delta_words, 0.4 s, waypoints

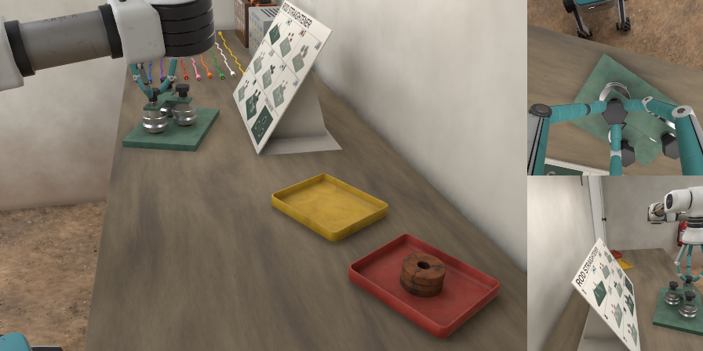R -251 350 1092, 0 100 1, 8 -1 100, 23, tips 0 -18 197, 16 9 198, -15 10 198. Base. Camera 465, 0 46 89, 100 0 0

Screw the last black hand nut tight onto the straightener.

R left 1 down 2 cw 58 open 23t500533487i452473471m547472470 B500500500
